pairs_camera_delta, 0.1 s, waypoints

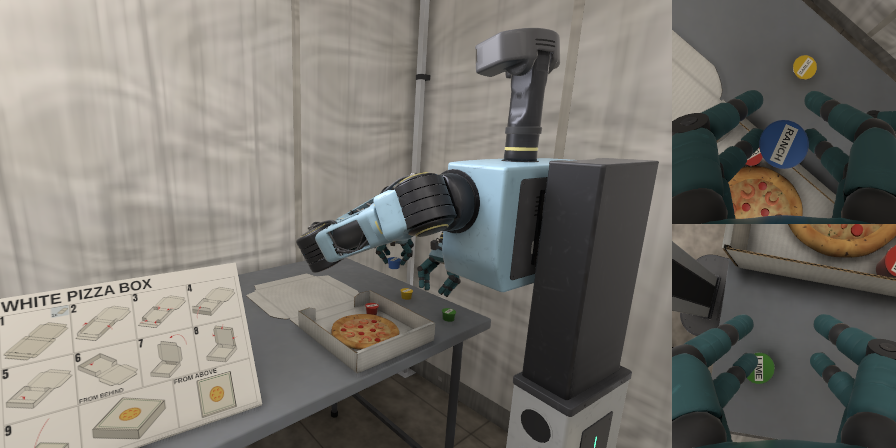R 292 189 1158, -33 93 -13, -72 -17 67, 47, tips 19 -32 131, 19 31 131, -19 31 131, -19 -32 131. L 185 102 1227, 11 76 64, 97 6 -24, 32, tips 18 24 131, 19 -24 131, -19 -24 131, -19 24 131. Base. Camera 548, 1 -97 -23

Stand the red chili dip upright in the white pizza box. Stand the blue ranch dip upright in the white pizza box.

R: position x=-1 y=+0 z=+0 rotation rx=-0.5 ry=+0.2 rz=+0.3 grip=+1 thumb thumb_x=+0 thumb_y=+0 thumb_z=+0 index index_x=+0 index_y=+0 index_z=+0 middle middle_x=+0 middle_y=+0 middle_z=+0 ring ring_x=+0 ring_y=+0 ring_z=+0 | L: position x=-1 y=+0 z=+0 rotation rx=+0.0 ry=-0.3 rz=-0.2 grip=+1 thumb thumb_x=+0 thumb_y=+1 thumb_z=+0 index index_x=+0 index_y=+0 index_z=+0 middle middle_x=+0 middle_y=+28 middle_z=-11 ring ring_x=+0 ring_y=-28 ring_z=-11 | base forward=-6 left=-5 turn_left=+0.8
